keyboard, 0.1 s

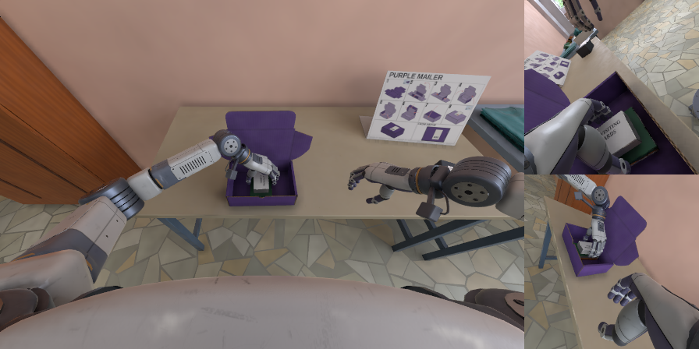R 290 446 254, -6 100 6, -64 -9 76, 43, tips 15 18 124, 21 76 125, 4 76 126, -12 77 121, -27 78 109. L -2 570 375, 0 100 0, -100 0 -1, 82, tips 15 2 125, 21 -95 126, 4 -95 125, -12 -95 121, -28 -97 106. Base. Head 0 54. Camera 1402, 0 81 58, 100 0 0

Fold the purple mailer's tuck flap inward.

R> a1 w1 middle 0 -1 0 ring 0 -2 0 little 0 -1 0 L> r1 s1 x5 thumb 0 -3 0 index 0 5 0 middle 0 5 0 ring 0 5 0 little 0 3 1
